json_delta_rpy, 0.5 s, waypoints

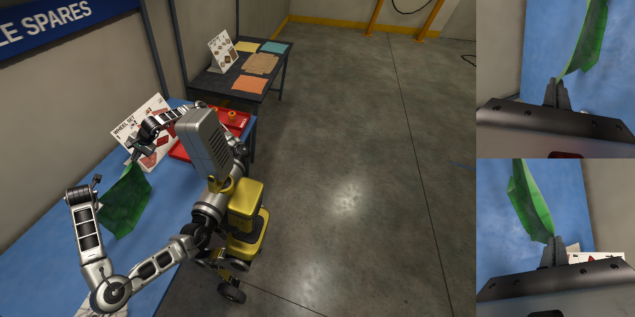R 462 25 275, 49 31 -81, 86 0 52, 3. L 455 294 275, 52 -10 -85, -85 -1 -53, 2. Base. Camera -219 475 1005, 25 -63 -74, -93 -37 0

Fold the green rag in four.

{"right": {"position": {"x": 39.3, "y": 0.8, "z": -31.8}, "rotation": {"roll": 0.0, "pitch": -0.1, "yaw": 0.0}, "grip": 0.05}, "left": {"position": {"x": 38.0, "y": 1.4, "z": -31.8}, "rotation": {"roll": 0.0, "pitch": -0.1, "yaw": 0.0}, "grip": 0.00}, "base": {"forward": -0.2, "left": 0.0, "turn_left": 0.0}}
